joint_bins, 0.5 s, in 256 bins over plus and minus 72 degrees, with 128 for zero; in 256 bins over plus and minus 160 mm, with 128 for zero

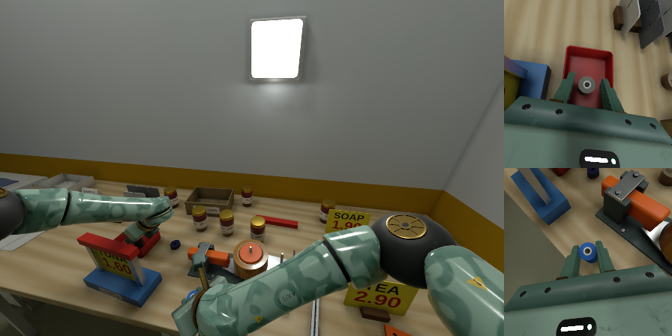R joints 100 -10 -117 100 -162 57 72, 407 207 880, 42 57 -70, 82 -58 2, 29. L joints 108 48 -131 83 -149 94 98, 562 504 880, 13 69 -72, 98 -18 1, 46. Torso joints 288. Base. Camera 178 17 1356, 89 16 -42, 18 -98 0

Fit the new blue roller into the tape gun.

147 136 139 141 141 152 133 0 139 131 127 133 129 136 119 106 129 128 128 128
